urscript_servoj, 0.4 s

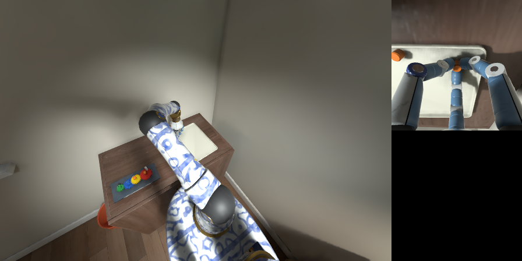R joints -18 64 -48 81 51 58 -16, 600 -94 18, 0 0 -100, 90 -43 0, 9, tips 0 -12 145, 11 7 145, -10 6 145. Torso joints 532. Base. Camera 7 111 754, 57 -34 -75, -51 -86 0
servoj([-0.3207, 1.1097, -0.8337, 1.4197, 0.8985, 1.0138, -0.2776])
rq_move(239)
set_thumb([0.000, -0.012, 0.145])
set_index([0.011, 0.007, 0.145])
set_middle([-0.010, 0.006, 0.145])
set_torso([0.532])
set_base([0.000, 0.000, 0.0000])

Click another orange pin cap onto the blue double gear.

servoj([-0.3346, 1.0887, -0.8351, 1.4370, 0.8863, 1.0146, -0.2955])
rq_move(255)
set_thumb([0.000, 0.002, 0.138])
set_index([-0.009, -0.005, 0.131])
set_middle([0.010, -0.005, 0.131])
